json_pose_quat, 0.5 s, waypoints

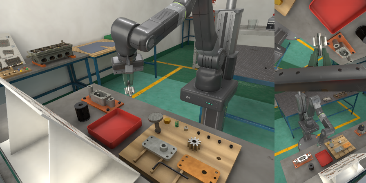R 592 -140 166, -23 -28 -93, 78 -62 0, 11. Base. Camera 1056 329 465, -65 -60 -46, -65 76 -7
{"arm": {"position": [0.592, -0.140, 0.166], "rotation": [0.078, 0.886, 0.427, -0.166], "gripper": 0.011}, "base": [0.000, 0.000, 0.000]}

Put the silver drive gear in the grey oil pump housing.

{"arm": {"position": [0.594, -0.268, 0.163], "rotation": [0.264, 0.698, 0.590, -0.307], "gripper": 0.006}}
